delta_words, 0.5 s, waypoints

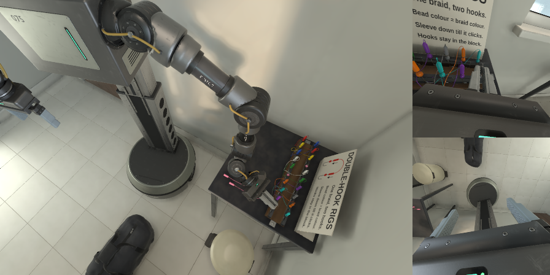R -533 500 356, 0 100 0, -97 0 25, 110. L 247 842 165, 69 32 -65, -68 0 -73, 8. Base. Camera 1689, -2 87 49, 100 3 0

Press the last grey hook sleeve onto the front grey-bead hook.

R right 1 near 1 tipaway 0 L left 1 down 6 near 1 tipaway 0 close 3 B500500499
